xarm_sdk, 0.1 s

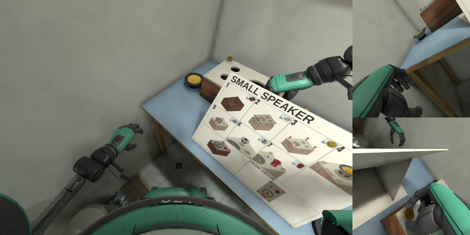R 425 -337 154, 0 -1 -100, 30 95 -1, 9, tips 8 29 124, 21 61 126, 7 45 70, -10 42 62, -22 41 56. L 369 166 -6, 39 -15 -91, -84 35 -41, 46, tips 15 -17 124, 21 -77 125, 4 -77 125, -13 -77 121, -27 -79 109. Base. Head 0 50. Camera 122 -10 527, 56 1 -83, 0 -100 -1
right.set_servo_cartesian([425.4, -337.3, 154.2, -179.6, 0.1, 162.5])
right.set_gripper_position(81)
right.move_thumb(7.8, 28.7, 124.2)
right.move_index(21.0, 61.1, 125.8)
right.move_middle(6.7, 44.6, 70.0)
right.move_ring(-9.8, 42.1, 62.1)
right.move_little(-21.6, 41.0, 55.8)
left.set_servo_cartesian([369.2, 166.0, -5.8, -155.6, 0.6, -112.2])
left.set_gripper_position(403)
left.move_thumb(15.2, -16.8, 124.2)
left.move_index(21.1, -77.3, 124.9)
left.move_middle(3.9, -77.2, 125.5)
left.move_ring(-12.6, -77.2, 121.5)
left.move_little(-27.3, -79.3, 109.4)
base.move(0.0, 0.0, 0.0)
head.move(-0.1, 50.0)

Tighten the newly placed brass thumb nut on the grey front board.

right.set_servo_cartesian([425.1, -337.7, 154.1, -179.6, 0.2, 162.5])
right.set_gripper_position(0)
right.move_thumb(19.0, 41.5, 120.1)
right.move_index(17.0, 49.1, 121.8)
right.move_middle(6.7, 44.6, 69.2)
right.move_ring(-9.8, 42.1, 62.3)
right.move_little(-20.9, 41.0, 55.1)
left.set_servo_cartesian([369.0, 165.7, -5.9, -155.6, 0.6, -112.1])
left.set_gripper_position(406)
left.move_thumb(15.2, -16.6, 124.2)
left.move_index(21.2, -78.0, 125.7)
left.move_middle(4.4, -77.6, 125.4)
left.move_ring(-12.6, -77.3, 121.4)
left.move_little(-27.8, -79.0, 109.0)
